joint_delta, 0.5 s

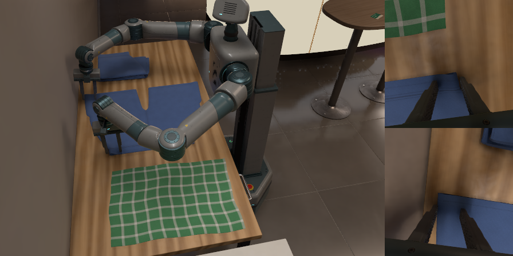R joints 89 23 -89 69 -96 86 -43, 767 -154 818, 11 0 -99, -99 1 -11, 50. L joints 82 41 -78 92 84 -97 -41, 656 261 815, 0 0 -100, 100 -1 0, 50. Torso joints 563. Base. Camera 529 1399 1972, -15 -71 -68, -98 20 0

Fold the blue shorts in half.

R497498499496499497498501 L495501499502495507500497 T499 B500500500
